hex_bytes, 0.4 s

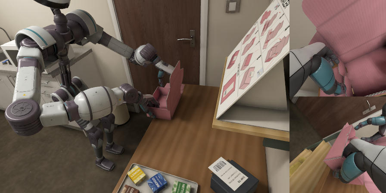R -55 711 811, 38 90 -23, 40 6 91, 6, tips 23 44 152, 29 70 152, 5 70 153. L 57 647 1013, 1 100 -1, -96 1 28, 71, tips 21 -11 153, 30 -102 155, 6 -103 154. Base. Camera 1576, -9 58 81, 99 16 0

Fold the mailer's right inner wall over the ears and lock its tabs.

800800800800800800E907F77D17FF80082E8017FF829802800800800800800800518800800800800800800800800800800800800
